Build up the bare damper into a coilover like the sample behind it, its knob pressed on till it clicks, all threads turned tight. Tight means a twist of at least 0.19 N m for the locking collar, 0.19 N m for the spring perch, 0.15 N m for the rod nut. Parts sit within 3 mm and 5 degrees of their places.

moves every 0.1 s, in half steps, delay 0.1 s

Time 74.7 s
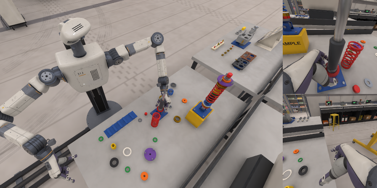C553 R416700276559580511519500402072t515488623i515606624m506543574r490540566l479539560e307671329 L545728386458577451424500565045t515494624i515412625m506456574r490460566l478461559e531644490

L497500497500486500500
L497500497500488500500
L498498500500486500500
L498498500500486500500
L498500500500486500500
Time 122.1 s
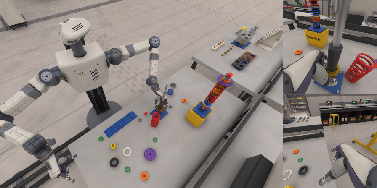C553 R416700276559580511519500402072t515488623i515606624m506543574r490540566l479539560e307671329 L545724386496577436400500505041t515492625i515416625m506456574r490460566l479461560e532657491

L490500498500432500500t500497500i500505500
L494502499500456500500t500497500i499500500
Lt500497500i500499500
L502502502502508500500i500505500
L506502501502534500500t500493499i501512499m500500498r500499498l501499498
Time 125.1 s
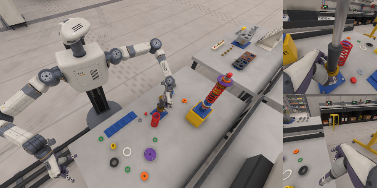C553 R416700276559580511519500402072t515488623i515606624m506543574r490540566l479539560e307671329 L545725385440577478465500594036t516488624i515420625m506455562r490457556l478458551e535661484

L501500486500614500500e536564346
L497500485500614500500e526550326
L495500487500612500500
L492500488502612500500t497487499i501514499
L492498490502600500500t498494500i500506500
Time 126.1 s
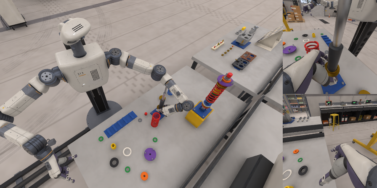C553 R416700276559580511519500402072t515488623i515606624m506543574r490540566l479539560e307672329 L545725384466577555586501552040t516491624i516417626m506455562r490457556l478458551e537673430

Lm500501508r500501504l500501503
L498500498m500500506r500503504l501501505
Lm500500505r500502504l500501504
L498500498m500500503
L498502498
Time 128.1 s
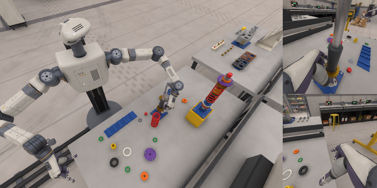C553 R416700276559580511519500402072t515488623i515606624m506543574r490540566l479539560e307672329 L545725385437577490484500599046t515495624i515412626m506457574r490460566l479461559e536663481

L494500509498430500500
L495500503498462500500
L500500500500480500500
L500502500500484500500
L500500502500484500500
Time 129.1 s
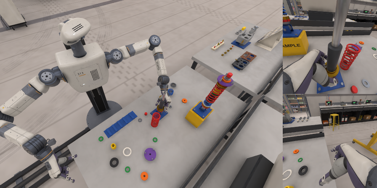C553 R416700276559580511519500402072t515488623i515606624m506543574r490540566l479539560e307672329 L545725385457577452425500566046t515495624i515412626m506457574r490460566l479461559e529651496

L498500500500486500500
L498500500500484500500
L500500500500484500500
L500500502500482500500
L497500503500472500500
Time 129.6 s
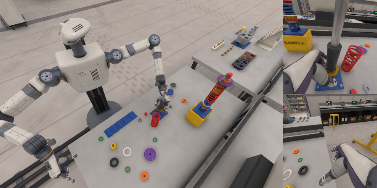C553 R416700276559580511519500402072t515488623i515606624m506543574r490540566l479539560e307672329 L544725385463576447418500558046t515495624i515412626m506457574r490460566l479461559e528651497

L496500501500462500500
L496498501500456500500
L498498500500456500500
L496498501500450500500t500495500i500504500
L492502500500436500500
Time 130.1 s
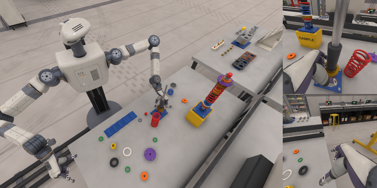C553 R416700276559580511519500402072t515488623i515606624m506543574r490540566l479539560e307672329 L544725386480577439405500531046t515495624i515412626m506457574r490460566l479461559e528653497

L490500500500420500500i500504500
L490500498500420500500t500496500i500504500
L492500498500430498500t500496500i500504500
L494502499500454498500t500496500i500499500
Lt501500500i500502500
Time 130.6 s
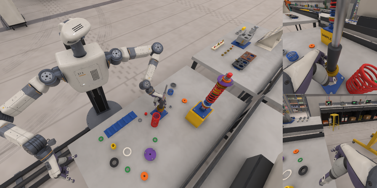C553 R416700276559580511519500402072t515488623i515606624m506543574r490540566l479539560e307672329 L544724385517576437403500474037t515489624i515417626m506457574r490460566l479461559e535662483

L502502502502508500500t500495500i500508500m500500499r500500499l500500499
L503502503502534502500t501489499i501514499m500500497r500500497l500500497
L508502502502560502500t501487498i501515498
L508502500500580500500t500485498i501515498m500500497r500500497l501500497
L508502502500582500500i501515498m500500497r500500497l501499498
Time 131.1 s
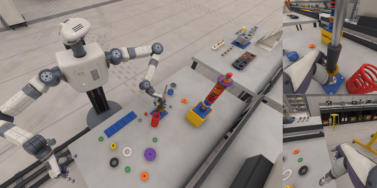C553 R416700276559580511519500402072t515488623i515606624m506543574r490540566l479539560e307672329 L544725385510577437401500485035t516487624i516419625m506457571r490460564l479461557e534660486

L508500502500570500500m500500497r500500497l501499498
L506502499500556500500m500500497r500500497l500500498
L504502499500548500500
L504502499500546502500m500500497r500499497l500500498
L504502499500542502500
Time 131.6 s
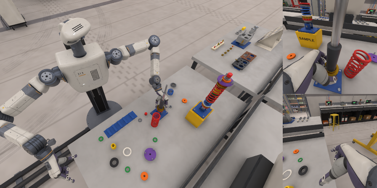C553 R416700276559580511519500402072t515488623i515606624m506543574r490540566l479539560e307672329 L544725385476577441408500538034t516487624i516419625m506457567r490460560l479460554e528652497

L504502499500532500500m500500497l500499498
L502500498500522500500m500499498r499499498
L502502500500516500500
L502502500500516500500
Re500502500 L502502500500514500500t499485498m500499499r500498499l500499500e507488487
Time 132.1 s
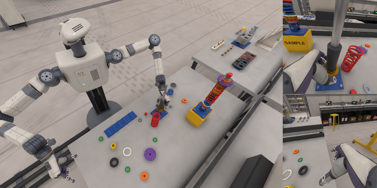C553 R416700276559580511519500402072t515488623i515606624m506543574r490540566l479539560e307672329 L544725385462577448420500560035t516487624i516419625m506456563r490458556l478459551e529650496

L504502501502514500500
L502502498500514500500
L502500498500516500500
L502500498500516500500
L502500498500516500500
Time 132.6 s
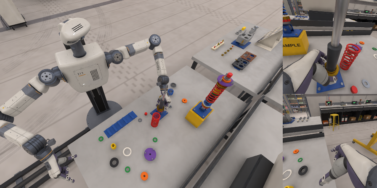C553 R416700276559580511519500402072t515488623i515606624m506543574r490540566l479539560e307672329 L545725385455577454428500570035t516487624i516419625m506455562r490457556l478458551e530651495

L502500498500516500500
L502500498500516500500
L502500498500516500500
L502500498500516500500
L505502495500540500500
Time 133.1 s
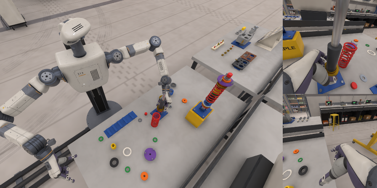C553 R416700276559580511519500402072t515488623i515606624m506543574r490540566l479539560e307672329 L545725385450577460438500578035t516487624i516419625m506455562r490457556l478458551e531653493

L506500491500572500500
L505500487500600500500
L505500485500608500500
L501500484500612500500
L499500485500612500500
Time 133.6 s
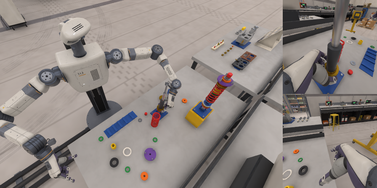C553 R416700276559580511519500402072t515488623i515606624m506543574r490540566l479539560e307672329 L545725385436577494491500600036t516488624i516420625m506455562r490457556l478458551e536667479

L497500485502614500500e508544313
L495500485502612500500t498485499i501512499e496516313
L493498486502598498500t498493500i500506500e488498342
L494498489502576498500t499500500i500499500e483490384
L497498493502544498500t500501500i500497500e492478433
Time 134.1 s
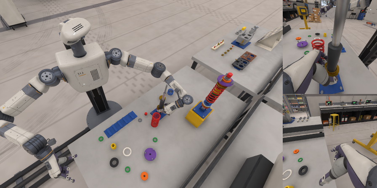C553 R416700276559580511519500402072t515488623i515606624m506543574r490540566l479539560e307672329 L544725384458577548576501565037t517490625i516421625m506455562r490457556l478458551e537677435

L501498496500504498500t499503500i500495500
L506498501500462498500t498505500i499493500m500501503r500502502l500501502
L507500508500424500500t497504500m500502507r500501504l501502503
L510502512502402500500m500502507r500502507l501502505e514488652
L509500514500390500500t499499500m500501507l500501503e506470675
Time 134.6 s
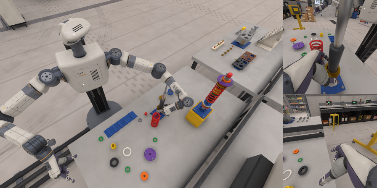C553 R416700275559580511519500402072t515488623i515606624m506543574r490540566l479539560e307672329 L544725383453577544568500573046t516496625i515413625m506456566r490458558l478459553e538675441

L505498513500388500500i500499500m500500505r500500504
L501498515500386500500r500500502l500500502
L499498514500388500500m500499502r500500502
L497500514500388500500
L495502513500398500500r500500502l501500502
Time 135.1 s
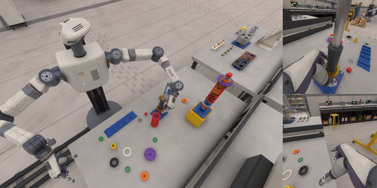C553 R416700276559580511519500402072t515488623i515606624m506543574r490540566l479539560e307672329 L545725385438577484475500597046t515495625i515412625m506456574r490459565l478461557e534660487

L494500509498430500500r500501501
L497498503498462500500
L500500500500480500500
L500502502500484500500
L498500502500486500500
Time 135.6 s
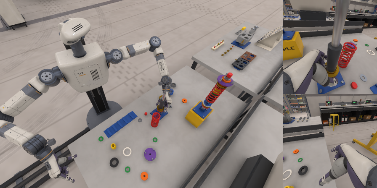C553 R416700276559580511519500402072t515488623i515606624m506543574r490540566l479539560e307672329 L545725385451577458435500576046t515495625i515412625m506456574r490460566l479461559e530653494

L498500502500486500500
L500500500500486500500
L500502502502484500500
L500500502500484500500
L498500502500486500500
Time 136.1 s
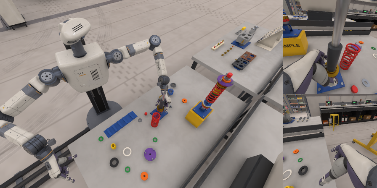C553 R416700276559580511519500402072t515488623i515606624m506543574r490540566l479539560e307672329 L545725385456577453427500568046t515495625i515412625m506456574r490460566l479461559e530651495

L498500502500486500500
L498500502500486500500
L500500502500484500500
L500498500500484500500
L500500500500480500500
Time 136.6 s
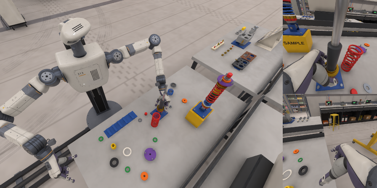C553 R416700276559580511519500402072t515488623i515606624m506543574r490540566l479539560e307672329 L545725386463577448418500558046t515495625i515412625m506456574r490460566l479461559e529650497

L498500502500470500500
L496500501500460500500
L496498501498454500500
L496498501498454500500
L494500501500444500500t500496500i500505500
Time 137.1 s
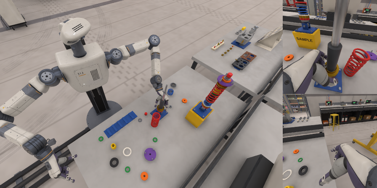C553 R416700276559580511519500402072t515488623i515606624m506543574r490540566l479539560e307672329 L544725386479577439405500532046t515495625i515412625m506456574r490460566l479461559e529653497

L492500498500428500500
L490502500500418500500i500505500
L490500500500424500500t500497500i500505500
L492502500502440500500t500497500i500501500
L494502499502464500500t500497500
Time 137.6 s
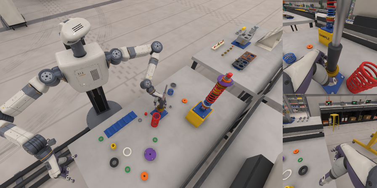C553 R416700276559580511519500402072t515488623i515606624m506543574r490540566l479539560e307672329 L544725386513576436402500480039t515491625i515417625m506456574r490460566l479461559e534661485

L498502500502490500500t500497500i500499500
L502502500500520500500t500497500
L506502501500544500500t500496500
L510502502500568500500t500501500
L510502502502582500500t500496500i500506500
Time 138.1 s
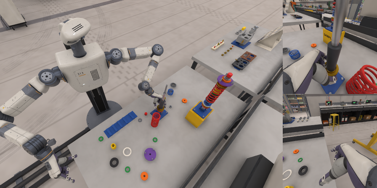C553 R416700276559580511519500402072t515488623i515606624m506543574r490540566l479539560e307672329 L544725385514576437402500478036t515487625i515416625m506456574r490460566l479461559e535662484

L510500502500580500500t500490499i501511500m500500497r500500497l500500498
L508500502500566500500t500485498i501515499
L506500501500552500500i501513499m500500497r500500497l501500497
L506500499500546500500t500484498i501514498m500500497r500500497
L506500499500546502500m500500497r500500497l501499498
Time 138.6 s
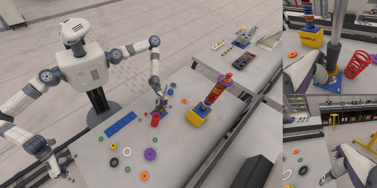C553 R416700276559580511519500402072t515488623i515606624m506543574r490540566l479539560e307672329 L544725385478577440406500534034t516486624i515419626m506456571r490460563l479461557e529652497

L506500501500538502500m500500497r500500497l500500498
L504498501500526500500t499485498m500500497r500500497l500500498
L504498501500518500500
L502500500500516500500m500500497r500499498l500499498
L504498501500514500500
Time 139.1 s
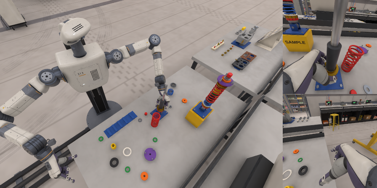C553 R416700276559580511519500402072t515488623i515606624m506543574r490540566l479539560e307672329 L544725385462577448419499559034t516486625i515419625m506456566r490460559l479460554e529650496

L506500501500514498500
L506500501500514500500t500485498m500499498r499499499l500499499
L504498499498514500500e501500496
L504498499498514500500
L504498499498514500500r500499499
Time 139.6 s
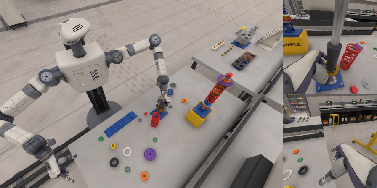C553 R416700276559580511519500402072t515488623i515606624m506543574r490540566l479539560e307672329 L544725385456577453426500568034t516486625i515419625m506455563r490459557l478459552e530650494

L504498499500516500500
L504498499500516500500
L504498499500516500500
L504498499500514500500
L505498497500516500500
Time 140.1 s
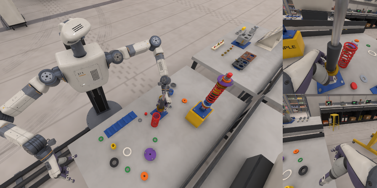C553 R416700276559580511519500402072t515488623i515606624m506543574r490540566l479539560e307672329 L544725385451576459435500576034t516486625i515419625m506455563r490458556l478458551e530652494

L507498495500538500500
L508498492498572500500
L507498487498598500500e531590417
L507498485498608500500e532596382
L503498484500612500500e529590349
